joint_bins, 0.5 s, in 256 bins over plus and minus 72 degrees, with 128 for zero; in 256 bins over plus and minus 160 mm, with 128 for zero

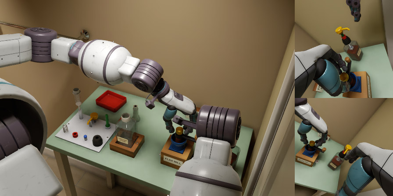R joints 4 48 29 131 53 -91 14, 484 -478 255, 0 0 -100, 100 0 0, 119, tips 21 -14 152, 30 130 154, 6 130 155. L joints 86 8 -88 96 49 -63 41, 599 -294 168, 1 2 -100, -62 78 1, 32, tips 21 -32 153, 33 -84 154, 9 -85 154. Torso joints 540. Camera -101 -635 918, 65 44 -62, 57 -82 0

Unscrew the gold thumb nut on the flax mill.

128 128 128 128 128 128 128 255 128 128 128 128 128 128 128 128 128 129 126 131 109 187 138 29 70 128 128 128 128 128 129 128 128 128 128
